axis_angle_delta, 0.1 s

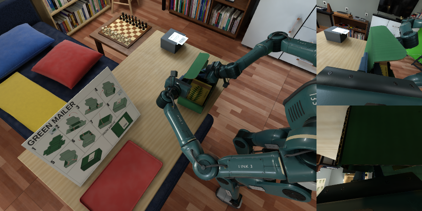R 552 -123 865, 74 -9 -67, -7 98 -20, 22. L 563 29 974, 3 -97 -26, -100 -3 -1, 10. Base. Camera 322 618 1704, 30 -44 -85, -82 -57 0

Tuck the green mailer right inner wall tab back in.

right position: 0.2 0.0 -0.2; rotation: -0.94 0.34 -0.08 1.4; gripper: 2.1
left position: -0.2 0.0 -0.2; rotation: -0.01 0.74 -0.68 1.0; gripper: 0.0
base: 0.0 0.0 0.0
